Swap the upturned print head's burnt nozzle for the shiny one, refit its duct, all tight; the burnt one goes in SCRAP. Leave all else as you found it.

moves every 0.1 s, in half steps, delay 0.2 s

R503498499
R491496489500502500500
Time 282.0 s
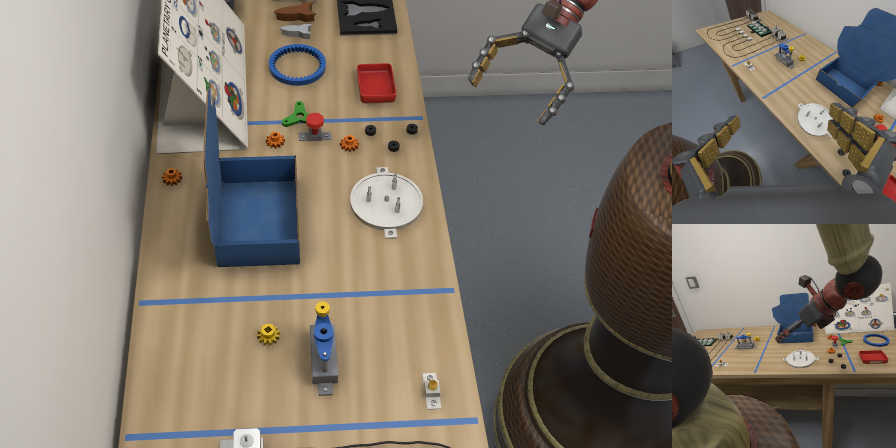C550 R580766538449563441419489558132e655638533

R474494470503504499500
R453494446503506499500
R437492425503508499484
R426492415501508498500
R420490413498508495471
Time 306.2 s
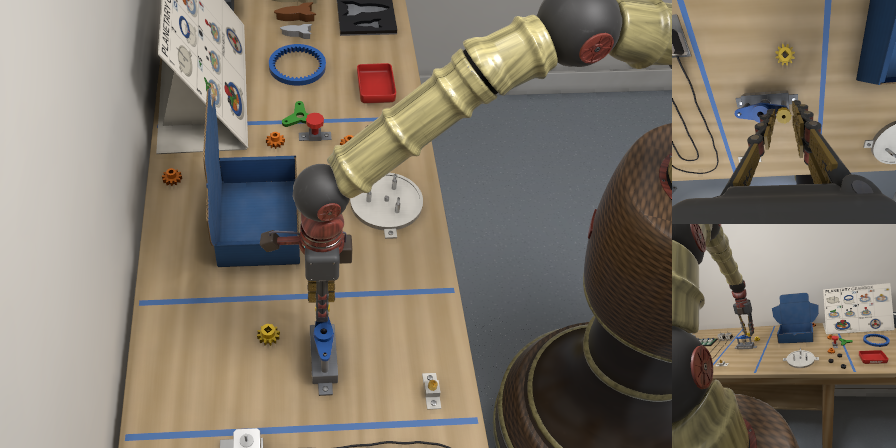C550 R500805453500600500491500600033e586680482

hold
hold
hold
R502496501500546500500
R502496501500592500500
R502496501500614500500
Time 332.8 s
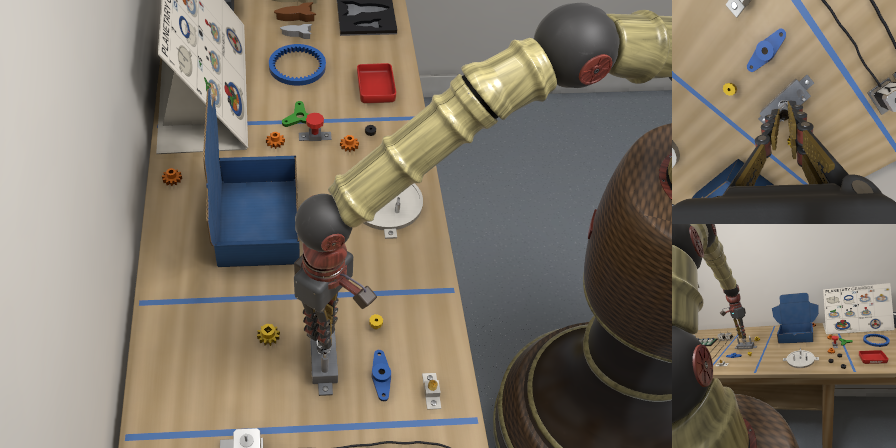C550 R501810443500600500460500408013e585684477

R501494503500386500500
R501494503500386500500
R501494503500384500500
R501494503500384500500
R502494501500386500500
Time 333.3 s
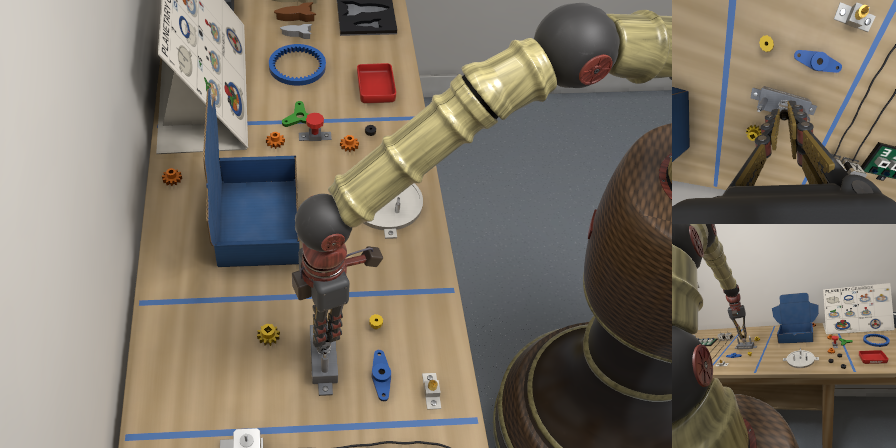C550 R501810443500600500557500418013e585684476

R502494501500386500500
R502494501498386499500
R502494501498386499500
R502494501500386500500
R502494501500384500500
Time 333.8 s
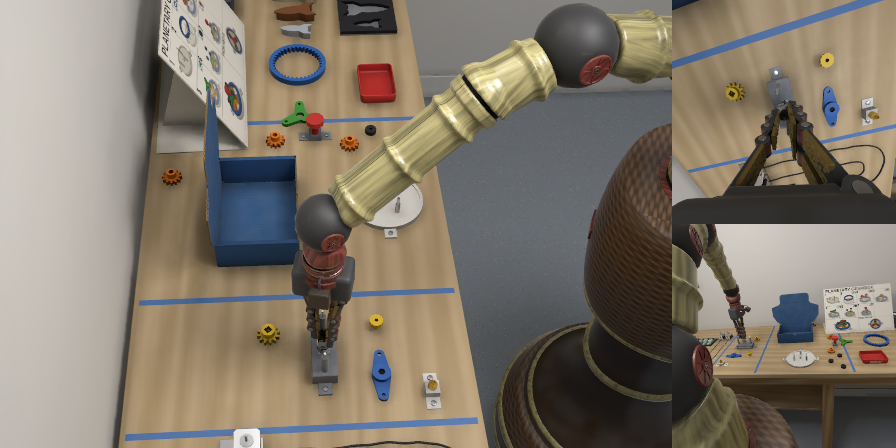C550 R501810443500600500600500506013e585685477

R502494501500384500500
R502494501500386500500
R502496501500386500500
R501496503500384500500
R501494503500390500512
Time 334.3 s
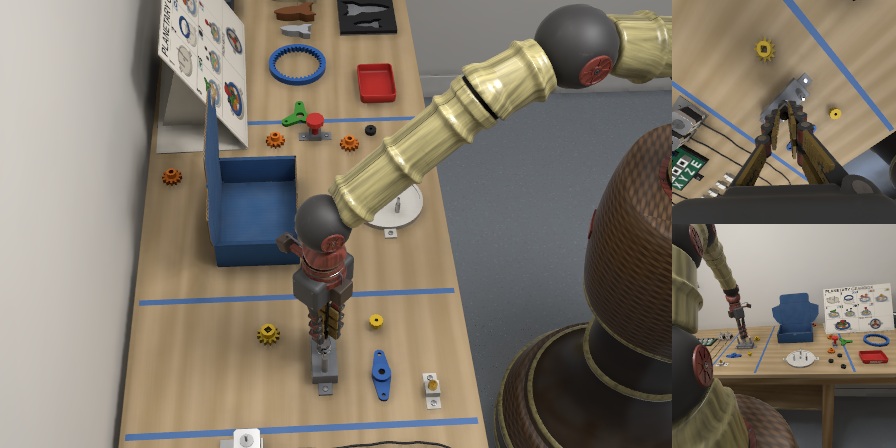C550 R501810443500600500556500583013e585685476

R501496503500418500500
R501496503500448500500
R501496503500476500500
hold
R504496501
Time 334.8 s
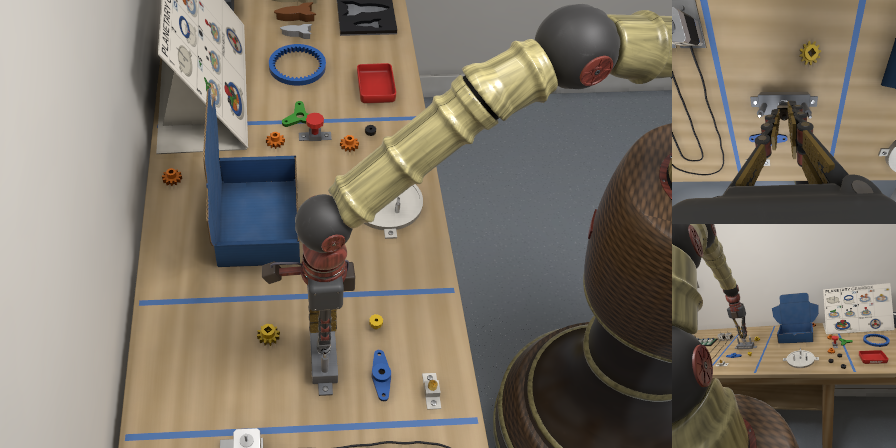C550 R501809443500600500485500599015e585685476

hold
hold
hold
hold
R502498501500544500500
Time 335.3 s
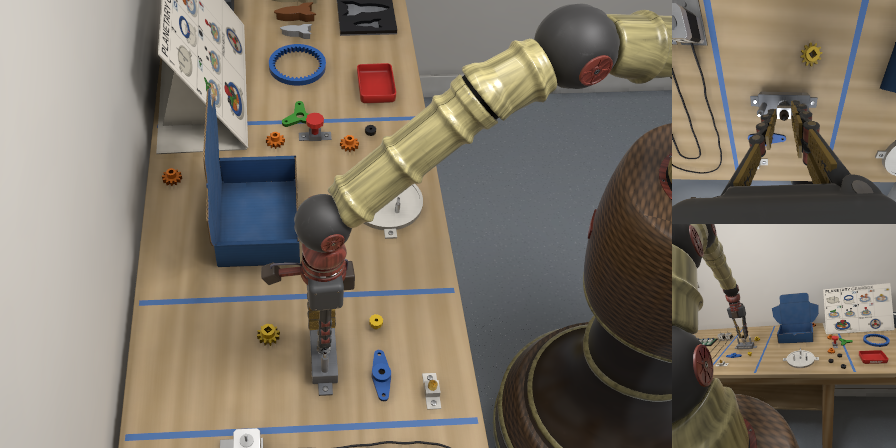C550 R501809443500600500485500599025e585685476

R502498501499590502500
R504496501499614502500
R503496503500614500500
R503496503500614500500
R501496503500614500500
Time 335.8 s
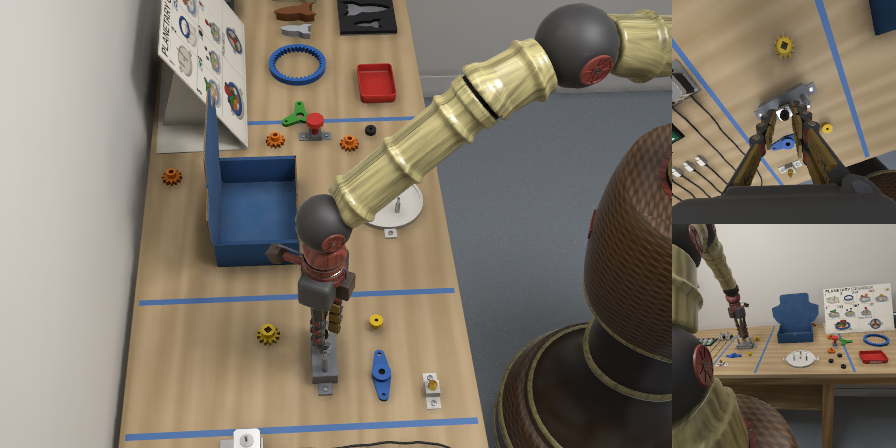C550 R501809443500600500553500585025e585685476

R504496501500616500500
R504496501500616500500
R504496501500614500500
R502496501500614500500
R503496503500614500500
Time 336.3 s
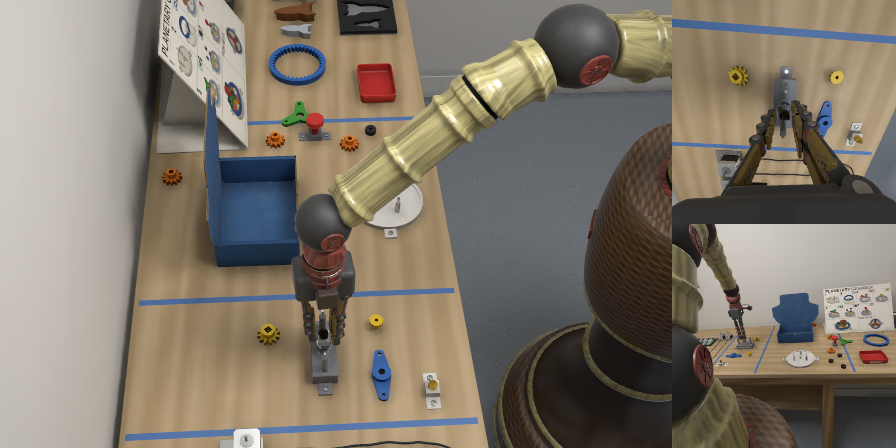C550 R501810443500600500600500498025e585685477

R503496503500614500500
R504496501500614500500
R504496501500614500500
R504496501500614500500
R504496501500616500500
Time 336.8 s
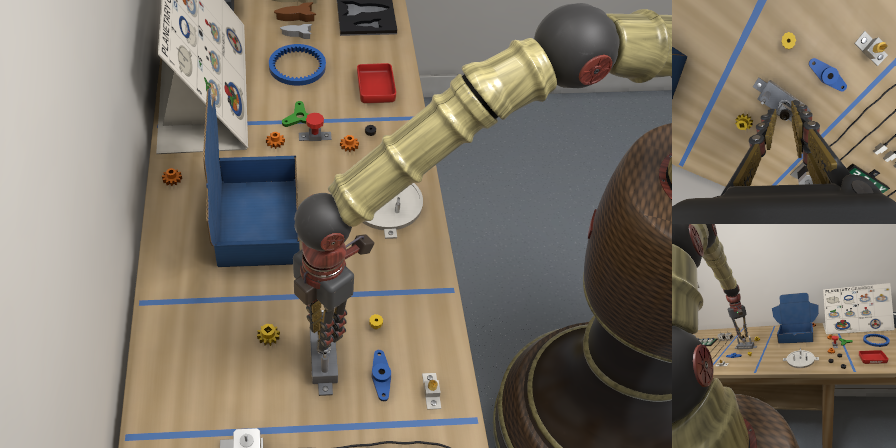C550 R501810443500600500551500414025e585685477

R504496501500616500500
R504496501500614500500
R502496501500614500500
R502496501500614500500
R504496501500614500500
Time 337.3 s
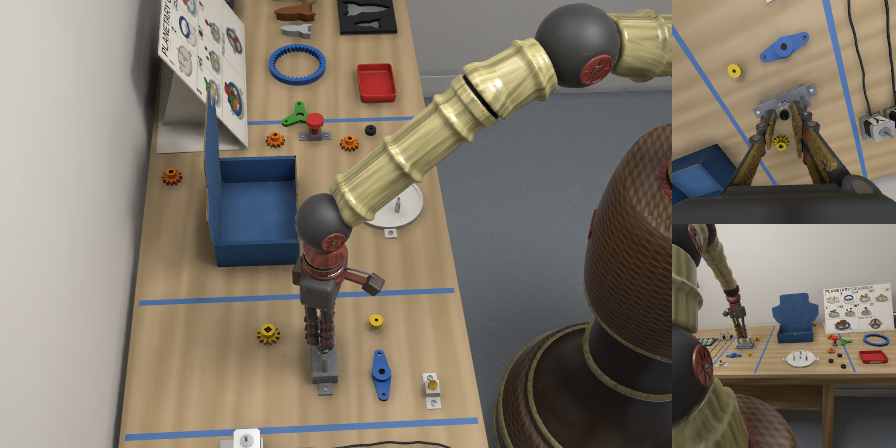C550 R501810443500600500453500412025e585685477

R504496501500614500500
R504496501500616500500
R502496501500616500500
R502494501502614501500
R502494501502614501500
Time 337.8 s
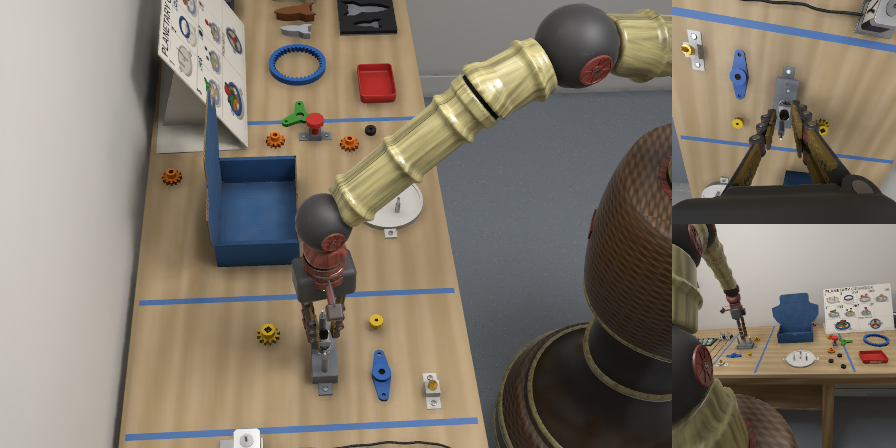C550 R501810443500600500400500494025e585685477

R503496499500614500500
R504496501500610500475
R504496501500582500500
R502496501499552502500
R502496501499524502500
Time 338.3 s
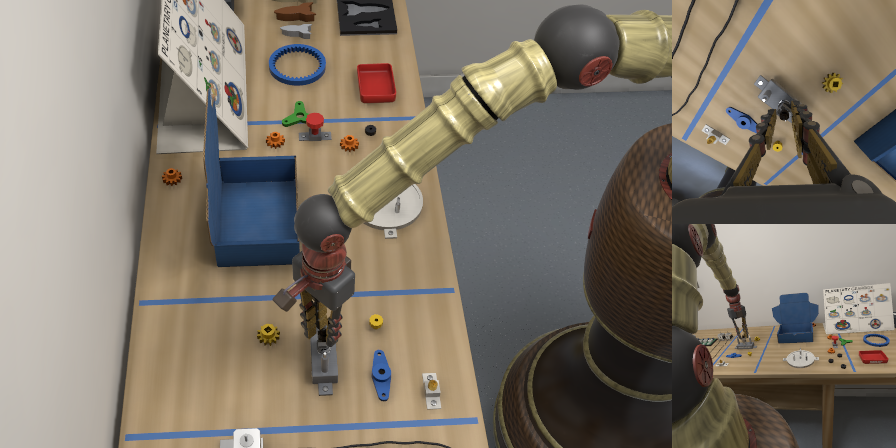C550 R501810443501600500432500574025e585685476

hold
hold
hold
hold
hold
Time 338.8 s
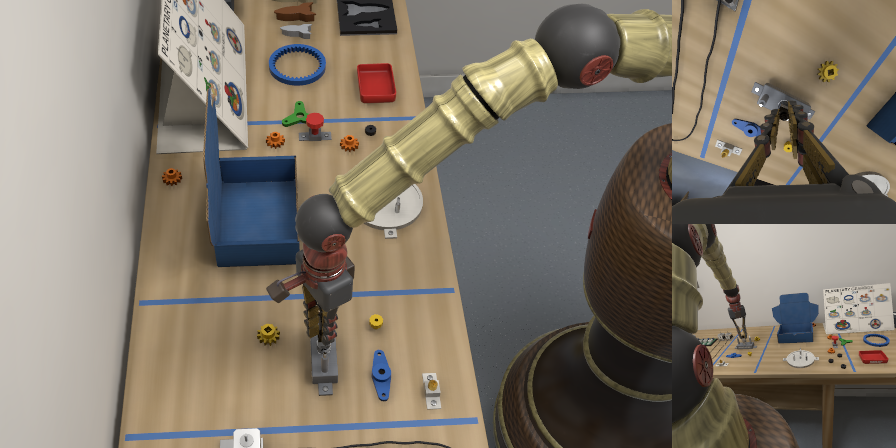C550 R501810443500600500445500583014e586685477

R504494501500454500500
R504494501500410500500
R504494501500388500500
R503494503500386500500
R503494503500384500500
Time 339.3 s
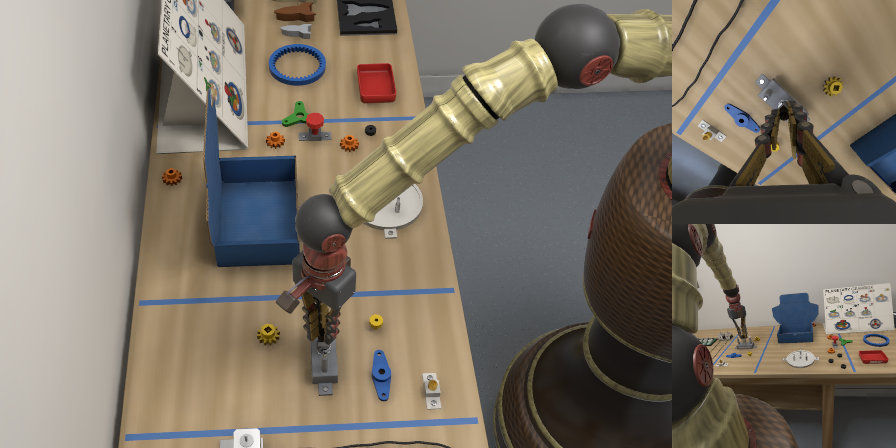C550 R501810443500600500416500555013e586685477

R503494503500386500500
R501494503500386500500
R501494503500386500500
R501494503500384500500
R501494503500384500500
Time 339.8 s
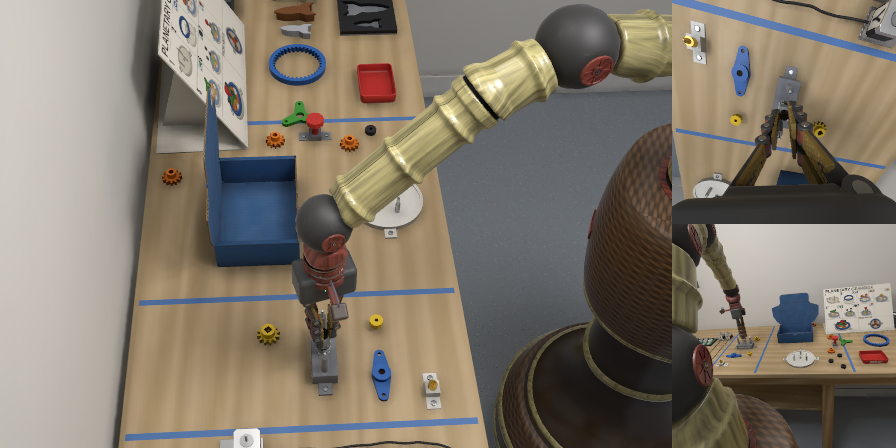C550 R501810443500600500414500448013e586685477

R501494503500386500500
R501494503498386499500
R501494503498386499500
R501494503500386500500
R502494501499384502500
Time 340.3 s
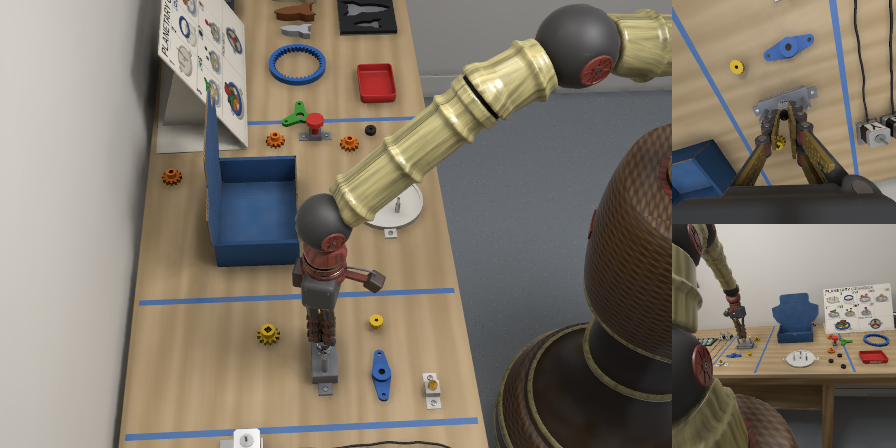C550 R501810443500600500489500401013e586685477

R502494501500384500500
R502494501500386500500
R502494501500386500500
R502494501499386502500
R502494501500384500500
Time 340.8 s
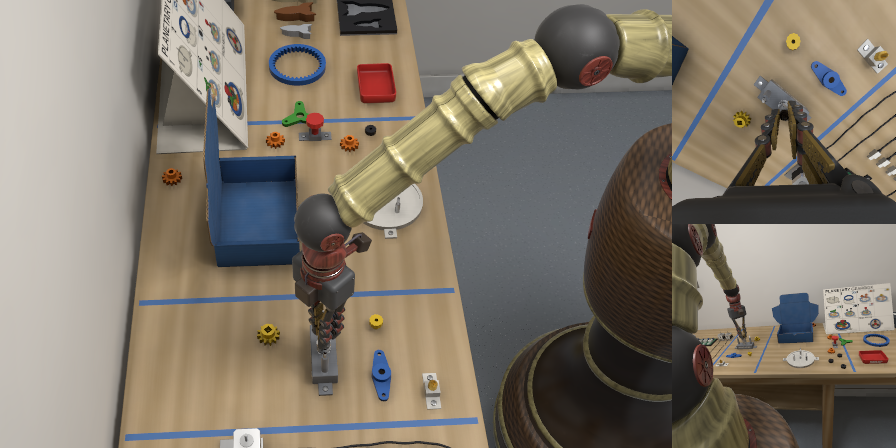C550 R501810443500600500585500447013e586685477

R502494501500384500500
R502494501500386500500
R502494501498386499500
R502494501498386499500
R502494501500386500500
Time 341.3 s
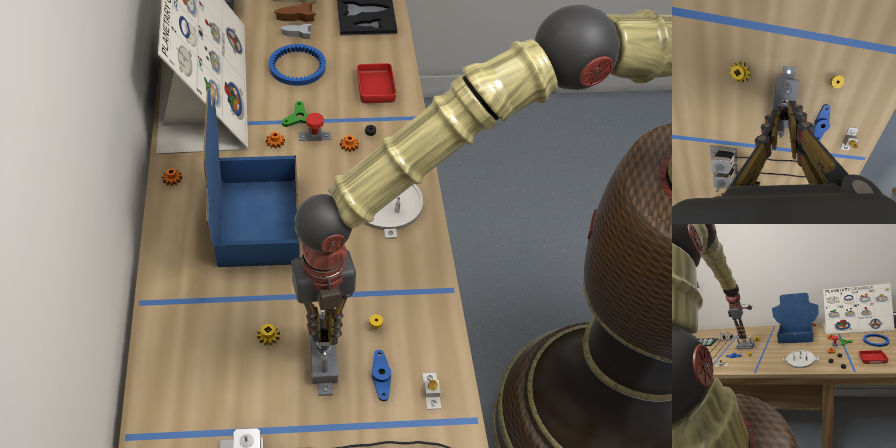C550 R501810443500600500593500536013e586685476

R502494501499386502500
R502494501499384502500
R502494501499390502512
R502494501500416500500
R502494501498448499500
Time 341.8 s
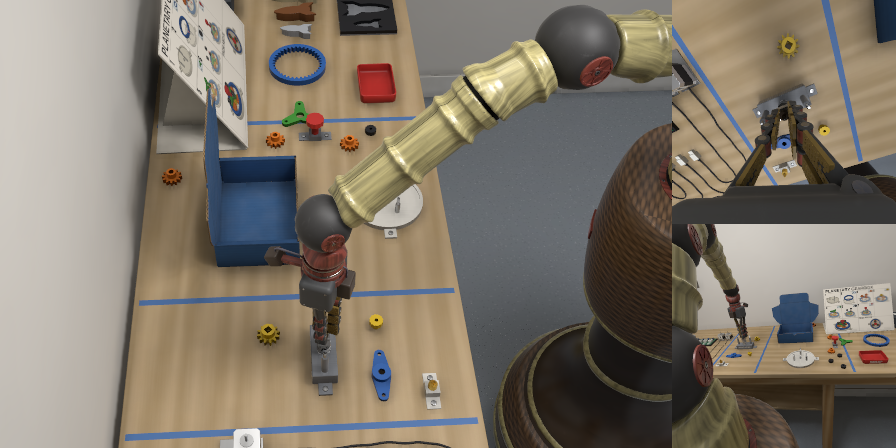C550 R501809443500600500518500598013e586685476

R502494501497476501500
Re486500493
R505498504500500500500
hold
hold
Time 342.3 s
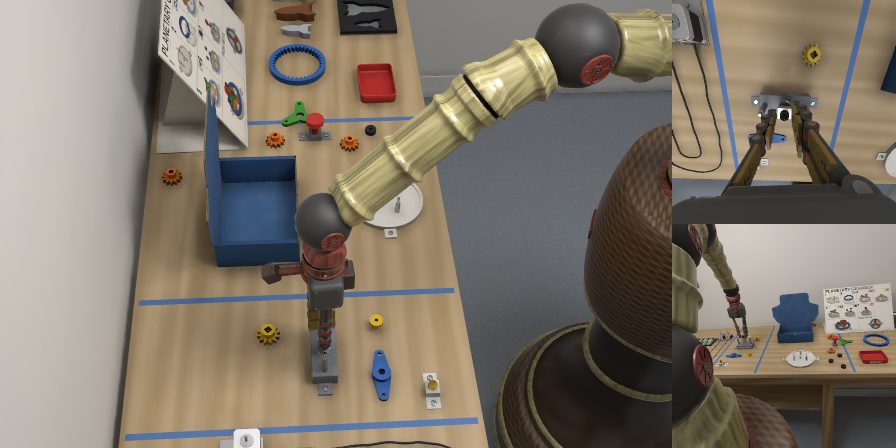C550 R501809443500600500485500599025e586685477

hold
hold
R504496499500546500500
R504498499500590500500
R504496501500612500500
R503496503502614501500
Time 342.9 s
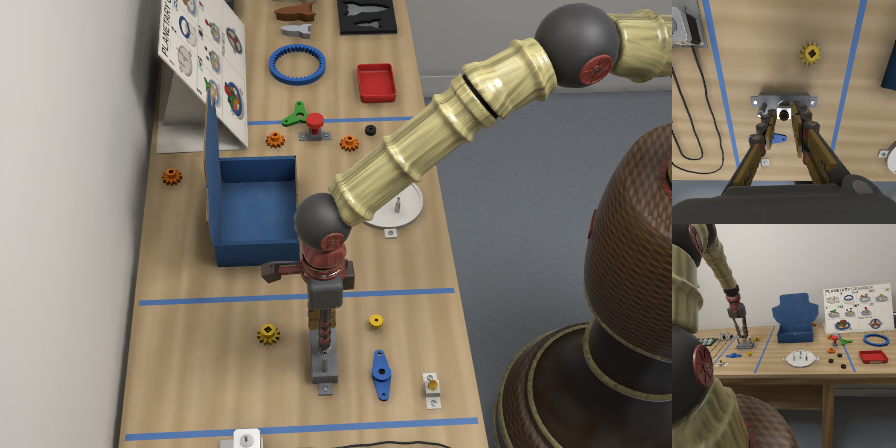C550 R501809443500600500506500600025e585685476

R503496503502616501500
R504496501500616500500
R502496501500614500500
R502496501500614500500
R504496501500614500500
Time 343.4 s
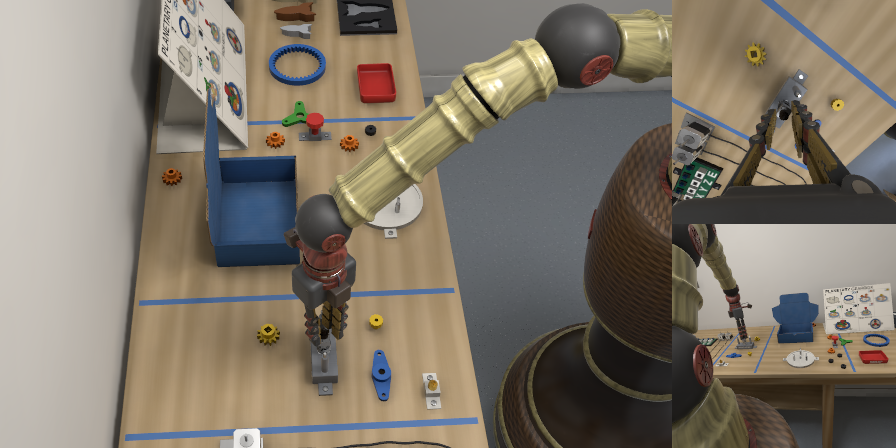C550 R501809443500600500588500547025e586685477

R503496503500614500500
R503494503500614500500
R502496501500616500500
R502496501500616500500
R504496501500614500500
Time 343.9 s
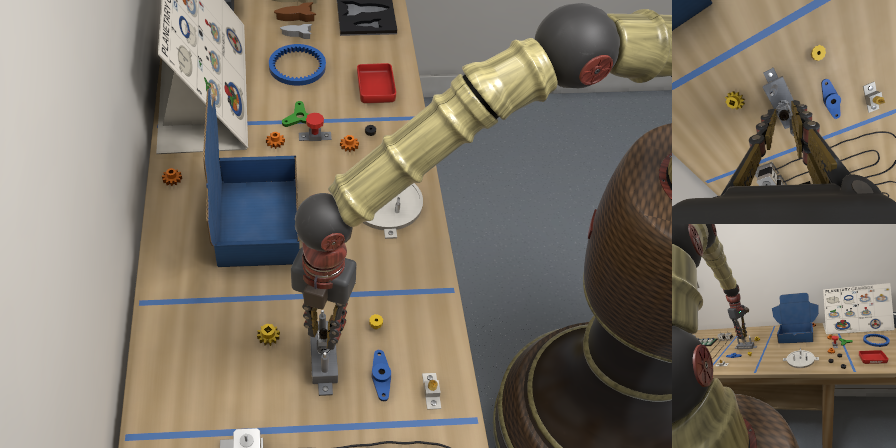C550 R501809443500600500587500450025e586685477

R504496501500614500500
R504494501500614500500
R504496501500614500500
R504496501502614501500
R504496501500614500500
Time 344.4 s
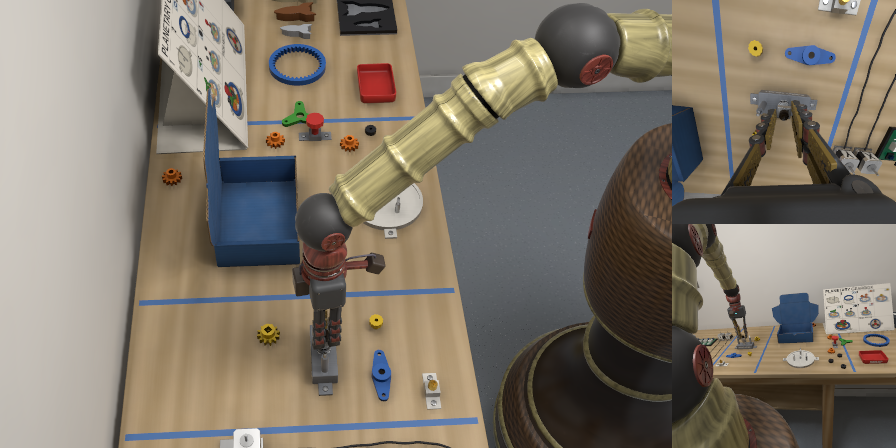C550 R501809443500600500512500401025e586685477

R502494501500616500500
R503494503500616500500
R504496501500614500500
R502496501500614500500
R502496501500614500500
